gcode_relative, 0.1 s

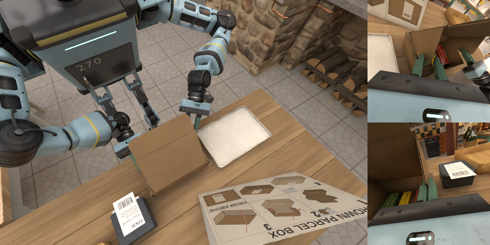R 531 -67 891, 99 -1 -13, -1 -100 2, 2. L 516 160 914, 62 -59 -52, -49 -81 32, 25. Camera 747 -5 1508, -42 24 -88, 53 85 -2

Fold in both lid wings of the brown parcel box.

T1 G91 G1 X0.0 Y0.0 Z0.0 A0.0 B0.0 C0.0 S0.2
T2 G91 G1 X-6.1 Y5.7 Z6.0 A0.0 B0.0 C0.0 S24.9
